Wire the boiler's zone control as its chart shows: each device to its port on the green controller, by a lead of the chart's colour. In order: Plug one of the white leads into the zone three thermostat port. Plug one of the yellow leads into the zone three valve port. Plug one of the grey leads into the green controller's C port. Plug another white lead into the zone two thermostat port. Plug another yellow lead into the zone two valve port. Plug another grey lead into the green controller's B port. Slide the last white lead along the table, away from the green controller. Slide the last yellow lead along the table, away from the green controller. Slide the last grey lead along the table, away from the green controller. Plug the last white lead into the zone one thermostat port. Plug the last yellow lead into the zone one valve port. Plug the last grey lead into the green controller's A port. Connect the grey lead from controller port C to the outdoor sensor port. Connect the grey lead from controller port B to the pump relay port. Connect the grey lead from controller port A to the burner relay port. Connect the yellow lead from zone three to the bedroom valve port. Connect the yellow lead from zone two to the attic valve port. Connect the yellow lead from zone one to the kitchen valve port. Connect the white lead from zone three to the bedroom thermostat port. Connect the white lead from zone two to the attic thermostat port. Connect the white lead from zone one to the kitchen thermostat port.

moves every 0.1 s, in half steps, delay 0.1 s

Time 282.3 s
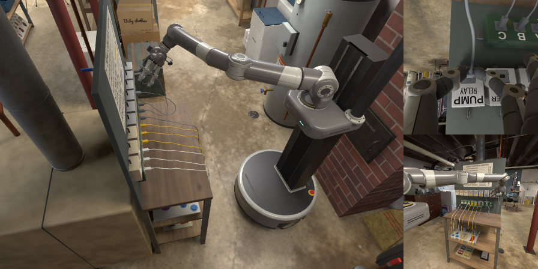C551 R427717535433569474530494405008t500483675i530595676m500514678r470595676e549670489

R486500495
R482498497
R478498494
R478500494
R477500492
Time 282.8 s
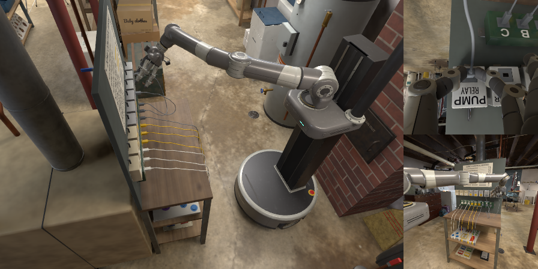C551 R424717535433570474530494405008t500483675i530595676m500514678r470595676e550671494

hold
hold
hold
R495500497
R506500498
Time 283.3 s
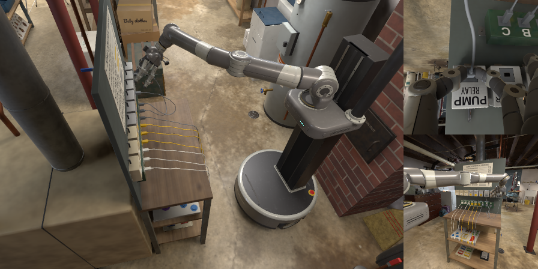C551 R423717534433570474530494405008t500483675i530595676m500515678r470595676e551672497

R506500498
R504500499
hold
hold
R491498498
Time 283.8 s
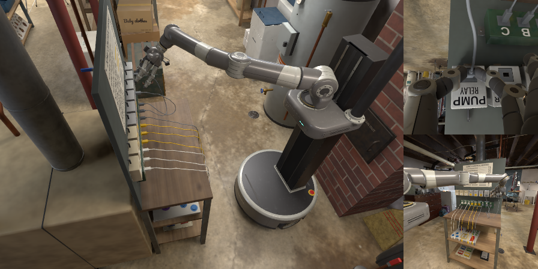C551 R423717534432569474530493405008t500483675i530595676m500514678r470595676e550671493

R482498495
R484500494
Rt500516494m500473488
R493500496t500505498m500490497r500499500
R499500498t500499500m500500501r500499500
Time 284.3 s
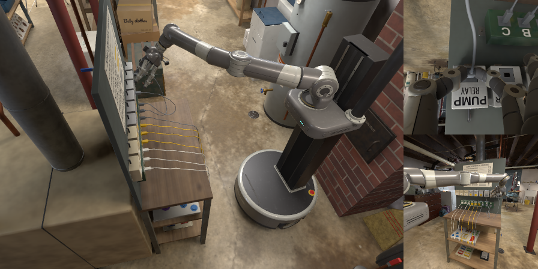C551 R423717534433570474530494405008t500484675i530595676m500515678r470596676e551671497

R501500498t500498500m500501500
R501500498t500497500m500502499
R504496499t500496500m500504499r500501500
R507492502t500492500i500514492m500508499r500514494
R520476513t500492500i500520488r500518490e499490488
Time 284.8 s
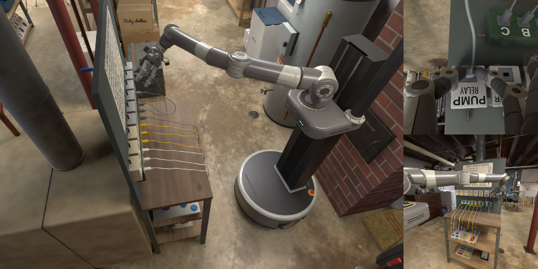C551 R423717534433569474530494405015t500479675i530595676m500518678r470595676e550670493

R533462528t500496500i500520487m500504500r500517490
R541452543i500515489r500513490
R540452547i500511492r500512491
R532468535i500507494r500505496
R527486513497502497500r500503497
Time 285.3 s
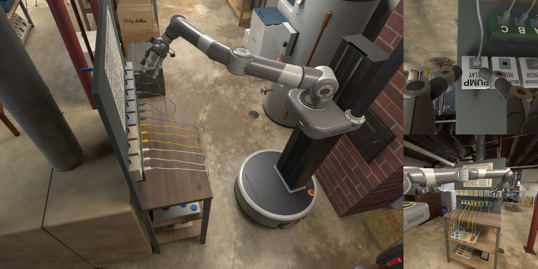C551 R432707542432569474530494405028t500473675i530621660m500524678r470617663e551664492

R533504493494508493500i500500499r500505496
R546516479491514490500i500503497
R566526469488518487500i500503497
R581530463485520483500i500503497e504480410
R589534461483522482500r500501499e508482415
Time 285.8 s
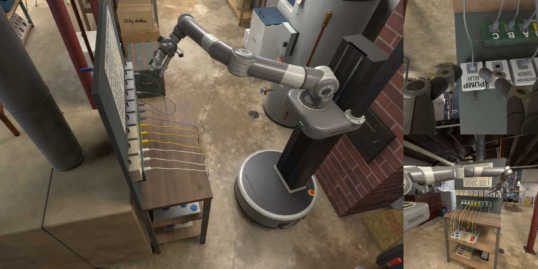C551 R444708540434571476520485403028t500473675i530619662m500524678r470624658e550659479

R589536461483524482500i500507494e512480422
R589538461482524480500e514482432
R589540461482522480500i500507493
R585546462482522480500i500503497
R582552465482524480500
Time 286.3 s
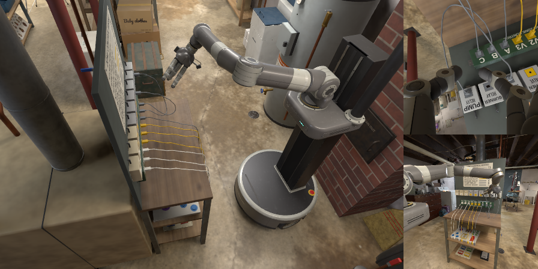C551 R469718530440577477494468406028t500473675i530624658m500524678r470625657e554654457

R580558467482524480500e512500459
R579560470482522480500i500504496e509504466
R577560470482522480500e509500473
R579562470482524480500e510500475
R578562468483524482500e510502475
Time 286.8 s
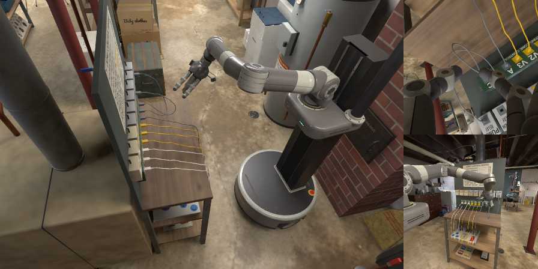C551 R492734520448582476467455417028t500473675i530622659m500524678r470625657e558652446

R576560469483522482500e507502481
R577560470483522482500e505504486
R577562470481524483500e502506491
R571562472481526483500
R562564477481526484500
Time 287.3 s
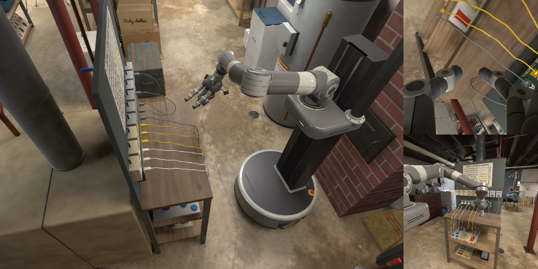C551 R513751511456585473442449436028t500473675i530622659m500524678r470625657e559653441

R545566483478530487500
R530568488476536490500e484516531
R517570493475540492500e480524534
R509572495476542494500
R505572496476542496500
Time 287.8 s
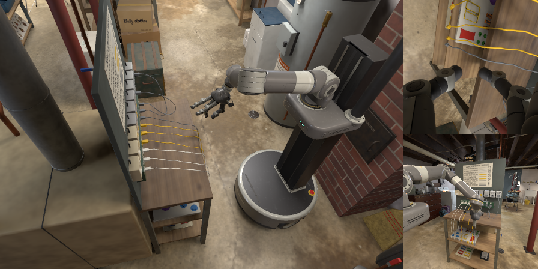C551 R525770507455583468421446470028t500473675i530622659m500524678r470625657e556656447

R505572496474542497500e480526549
R505572496474544497500e482530547
R503572497476544496500e485532550
R503570497476542496500e486532547
R505572496474542497500e487538549
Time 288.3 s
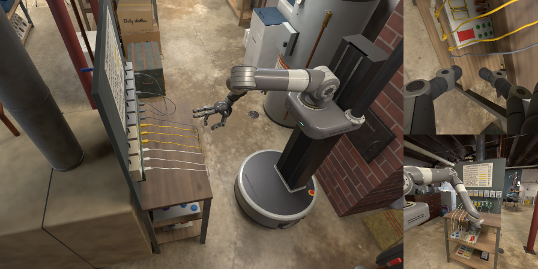C551 R525791505444577470417448519028t500473675i530622659m500524678r470625657e551664462

R505572495474544497500
R505572495476544494500
R505572495476542496500e495546543
R505572495476542496500
R505572496476544496500
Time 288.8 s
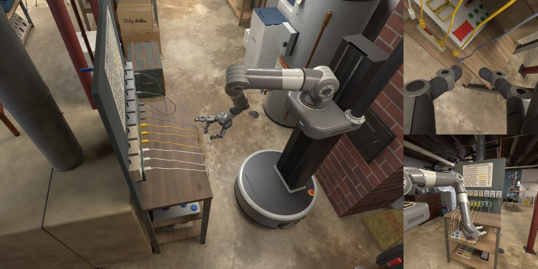C551 R526811504435573476433461563028t500473675i530622659m500524678r470625657e548676476

R505570495474544497500e503550547
R505572495474544495500e505552542
R504570493476542496500e508554535
R505562495478538496500
R503552495482532497500
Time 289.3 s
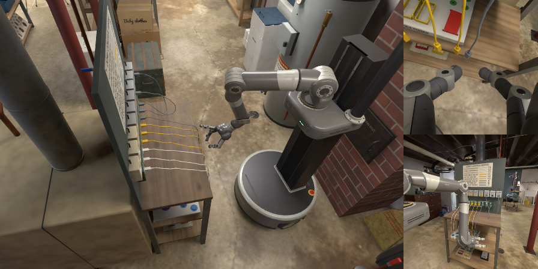C551 R527832503430570487466483592028t500473675i530622659m500524678r470625657e549690488

R501536498487522497500
R503522497493514498500
R500510500498506499500
hold
R500500500500500500500
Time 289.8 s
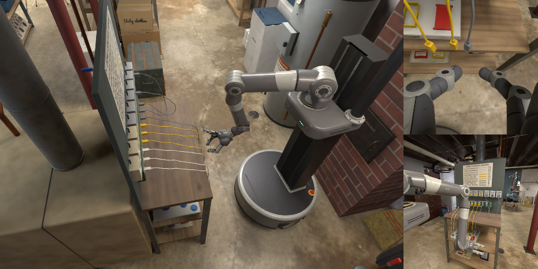C551 R527841502430571493484494599028t500473675i530622659m500524678r470625657e551697493

hold
hold
R495502497500508500500
R490504494500516500500
R481506491501528502500e497500482
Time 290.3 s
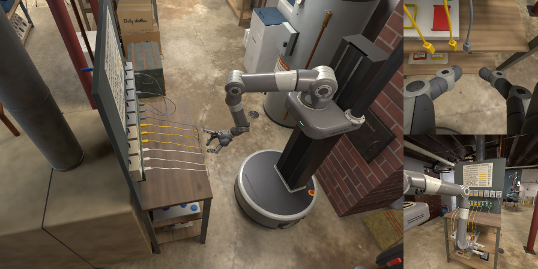C551 R527841502429571496489494599028t500473675i530622659m500524678r470625657e551697493

R473508487501536502500e497504474
R471510485501540502500e496502472
R472510487501542502500e498506471
R472512487501540502500e499510467
R469510486501536502500
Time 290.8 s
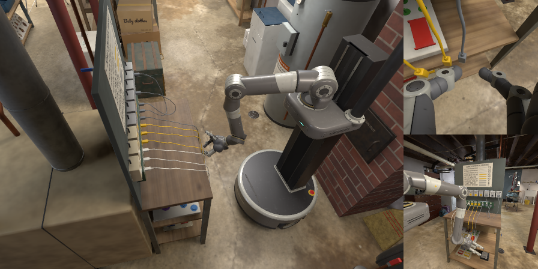C551 R519844499431569521524495597028t500473675i530622659m500524678r470625657e550698487

R470506488501524502500
R471504491500512500500
R476504496
R482502497500502500500
R489500499
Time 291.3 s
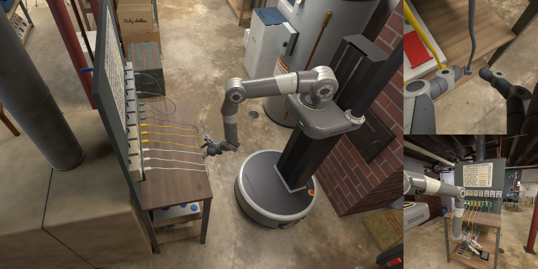C551 R512845497435569531539495592028t500473675i530622659m500524678r470625657e550699482

hold
R500500500
hold
hold
hold
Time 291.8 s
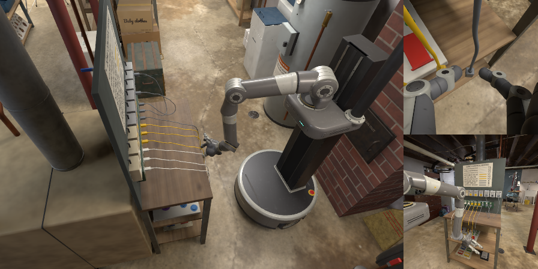C551 R511846497435569532539495592028t500473675i530622659m500524678r470625657e550699482

R498500501499498498500i500503497m500499500
Rt500504500m500495500
hold
Rm500495500
Rt500504500m500495500
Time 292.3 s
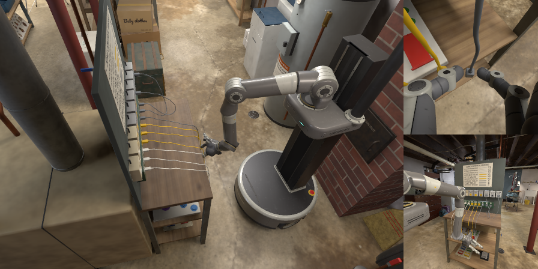C551 R511846497435569531539495592021t500476675i530621660m500520678r470625657e550699482

Rm500495500
Rt500504501m500495500
R499500498t500504501m500495500
Rt500501500m500497499
R500500500t500510496i500501499m500484493r500496504
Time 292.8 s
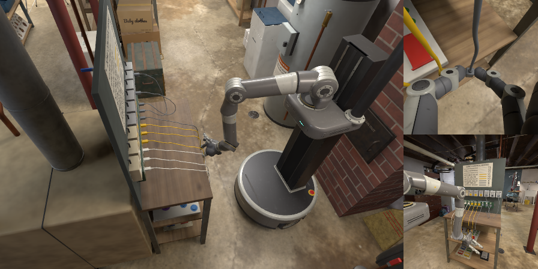C551 R511846497435569531539495592012t500480676i530621660m500515679r470625657e550699482

Rt500518492i500497502m500472486r500493506
Rt500523490i500494505m500466482r500493506
Rt500522490i500493505r500492506
R502496501502498499500i500495504r500492506
R507492504506492498500i500496503r500492506
